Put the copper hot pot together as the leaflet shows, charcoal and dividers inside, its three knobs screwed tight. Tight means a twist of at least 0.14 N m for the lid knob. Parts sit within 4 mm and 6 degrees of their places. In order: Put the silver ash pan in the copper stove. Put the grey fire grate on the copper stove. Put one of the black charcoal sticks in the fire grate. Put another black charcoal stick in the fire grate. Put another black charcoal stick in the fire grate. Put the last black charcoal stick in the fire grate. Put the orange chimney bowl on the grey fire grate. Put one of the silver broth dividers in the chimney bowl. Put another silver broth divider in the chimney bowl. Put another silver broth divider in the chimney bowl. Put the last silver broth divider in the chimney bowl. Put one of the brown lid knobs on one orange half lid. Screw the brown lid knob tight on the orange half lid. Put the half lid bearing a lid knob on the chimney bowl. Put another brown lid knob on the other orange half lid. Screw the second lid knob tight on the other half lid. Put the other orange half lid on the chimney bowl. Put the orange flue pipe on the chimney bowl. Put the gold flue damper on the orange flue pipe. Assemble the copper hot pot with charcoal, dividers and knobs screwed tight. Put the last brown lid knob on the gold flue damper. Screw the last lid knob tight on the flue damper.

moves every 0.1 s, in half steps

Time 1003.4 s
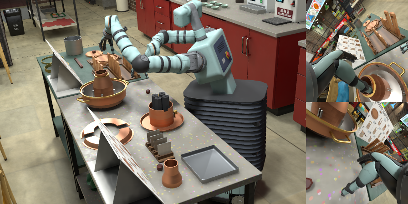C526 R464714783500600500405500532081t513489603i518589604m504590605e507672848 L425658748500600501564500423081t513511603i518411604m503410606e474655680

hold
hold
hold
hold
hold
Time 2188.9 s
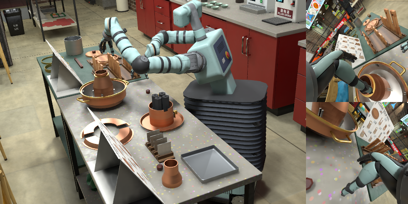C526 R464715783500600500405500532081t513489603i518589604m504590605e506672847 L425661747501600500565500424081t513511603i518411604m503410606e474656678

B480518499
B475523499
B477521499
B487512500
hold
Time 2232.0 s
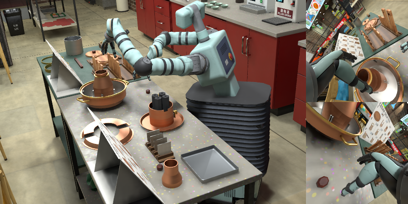C526 R467715775500600500405500532081t513489603i518589604m504590605e511672837 L428661740501600500564500423081t513511603i518411604m503410606e479656668

B486514499
hold
hold
hold
hold
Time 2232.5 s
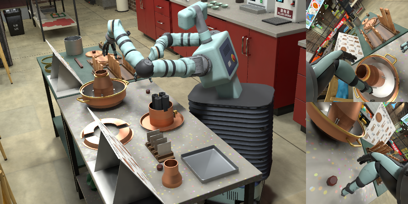C526 R470715770500600499406501533081t513489603i518589604m504590605e513673834 L430661735501600500564499423081t513511603i518411604m503410606e479656665

hold
hold
hold
hold
hold
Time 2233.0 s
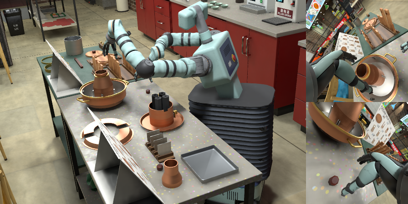C526 R470715769500600500405500533081t513489603i518589604m504590605e513673833 L430661733501600500564500423081t513511603i518411604m503410606e480656664

hold
hold
hold
B501499500
B507493500
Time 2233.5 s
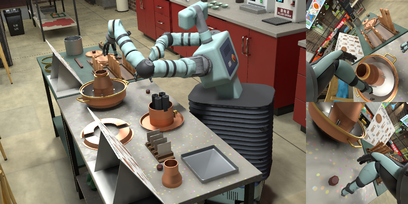C526 R470715769500600500405500533081t513489603i518589604m504590605e513673833 L431661733501600501564500423081t513511603i518411604m503410606e480656664

B516483501
B524475502
B525473502
B519479501
B509491501
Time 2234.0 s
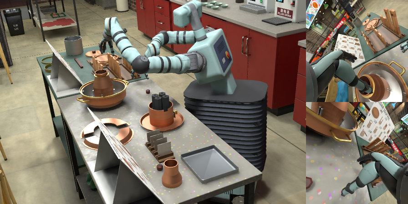C526 R464715783500600499405501532081t513489603i518589604m504590605e507673848 L425661748501600500565499424081t513511603i518411604m503410606e475656679

hold
hold
hold
hold
hold
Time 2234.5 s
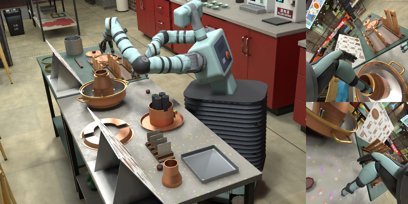C526 R464715783500600500405500532081t513489603i518589604m504590605e506673848 L425661747501600501565500424081t513511603i518411604m503410606e474656679

hold
hold
hold
hold
hold
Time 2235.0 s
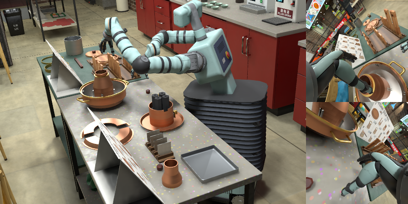C526 R464715783500600500405500532081t513489603i518589604m504590605e506672848 L425661747501600501565500424081t513511603i518411604m503410606e475656679

hold
hold
hold
hold
hold
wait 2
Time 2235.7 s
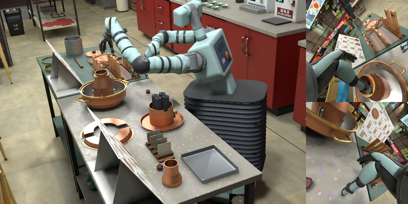C526 R464715783500600500405500532081t513489603i518589604m504590605e506673848 L425661747501600501565500424081t513511603i518411604m503410606e475656679

hold
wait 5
B496504500
B488513499
B480522498
B476525498
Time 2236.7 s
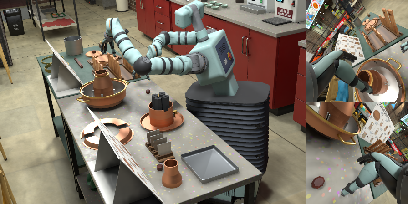C526 R467715775500600500405500532081t513489603i518589604m504590605e509672841 L428661740500600500564500423081t513511603i518411604m503410606e477656672

B480521499
B490511500
hold
hold
hold
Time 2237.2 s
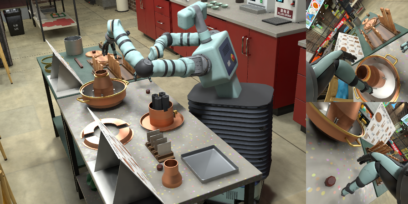C526 R469715771500600499405501533081t513489603i518589604m504590605e512673835 L429661736501600500564499423081t513511603i518411604m503410606e479657666

hold
hold
hold
hold
hold
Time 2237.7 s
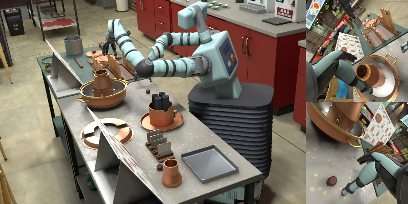C526 R469715770500600500405500532081t513489603i518589604m504590605e512673834 L430661734501600501564500423081t513511603i518411604m503410606e479656665

hold
hold
hold
hold
B502498500
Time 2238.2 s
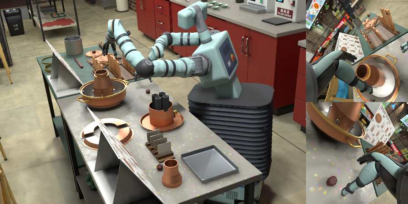C526 R469715770500600500405500532081t513489603i518589604m504590605e512672834 L430661734501600501564500423081t513511603i518411604m503410606e479656665

B509490500
B517479500
B522474499
B521476499
B513485500
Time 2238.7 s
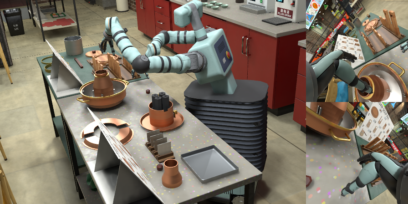C526 R465715784500600499406501533081t513489603i518589604m504590605e508673848 L425661749501600500564499423081t513511603i518411604m503410606e475656679

hold
hold
hold
hold
hold
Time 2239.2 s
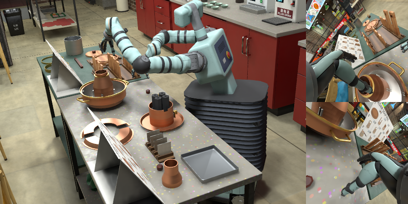C526 R465714784500600500405500532081t513489603i518589604m504590605e508673849 L426661748500600501564500423081t513511603i518411604m503410606e475656680

hold
hold
hold
hold
hold
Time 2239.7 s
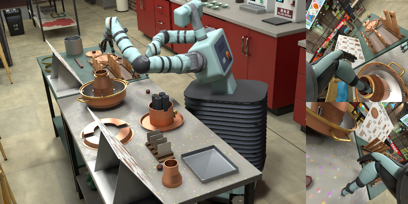C526 R465715784500600500405500532081t513489603i518589604m504590605e507672849 L425661749501600501564500423081t513511603i518411604m503410606e475656680

hold
hold
hold
hold
hold
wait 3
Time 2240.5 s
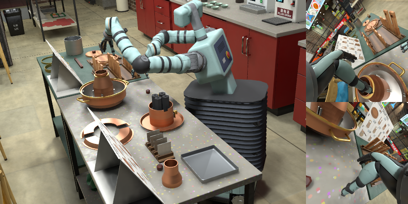C526 R465715784500600500405500533081t513489603i518589604m504590605e507673849 L425661749501600501564500423081t513511603i518411604m503410606e475656680

hold
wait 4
B496505500
B488515500
B480524500
B478528500
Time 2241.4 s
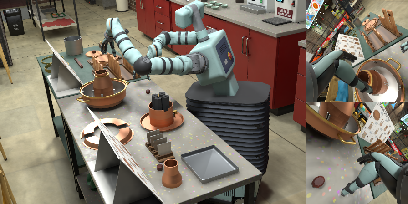C526 R467715778500600499405500533081t513489603i518589604m504590605e510672841 L427661743501600500564500423081t513511603i518411604m503410606e477656672

B482523501
B491512501
hold
hold
hold
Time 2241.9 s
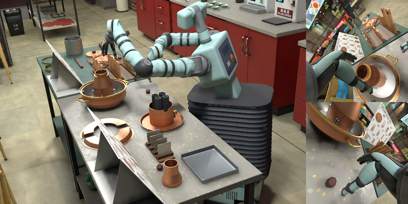C526 R469715770500600499405501533081t513489603i518589604m504590605e512673834 L429661735501600500564499423081t513511603i518411604m503410606e478656665

hold
hold
hold
hold
hold
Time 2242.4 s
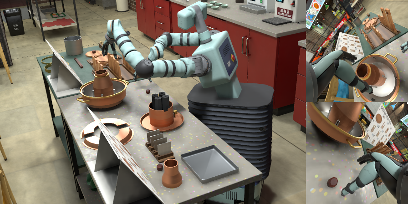C526 R469715769500600500405500532081t513489603i518589604m504590605e511673834 L429661734501600500564500423081t513511603i518411604m503410606e479656665

hold
hold
hold
hold
B501498500
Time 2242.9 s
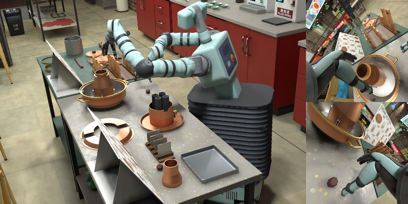C526 R469715769500600500405500532081t513489603i518589604m504590605e511672834 L429661733501600501564500423081t513511603i518411604m503410606e479656665

B508491500
B518481501
B524475501
B523476500
B515484500
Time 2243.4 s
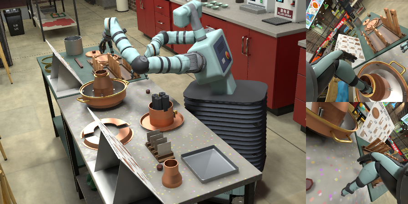C526 R463715784500600499405501532081t513489603i518589604m504590605e507673847 L423661749501600500564499424081t513511603i518411604m503410606e474656678

hold
hold
hold
hold
hold
